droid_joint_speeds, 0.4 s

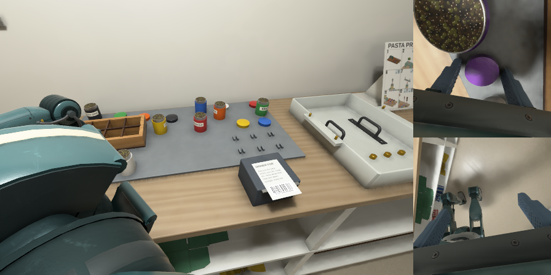R joints -17 141 42 87 -41 103 -150, 391 -279 400, 0 0 -100, 0 -100 0, 110. L joints 96 136 -103 119 -97 84 -80, 123 560 24, 1 -1 -100, 90 44 0, 66. Torso joints 314. Base. Head 45 39. Camera 90 60 453, 55 55 -63, 70 -71 0

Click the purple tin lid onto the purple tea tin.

[0.00, 0.00, 0.00, 0.00, 0.00, 0.00, 0.00, 0.00, 0.00, 0.00, 0.00, 0.00, 0.00, 0.00, 0.00, 0.64, 0.000, 0.000, 0.000, 0.000, 0.00, 0.00]
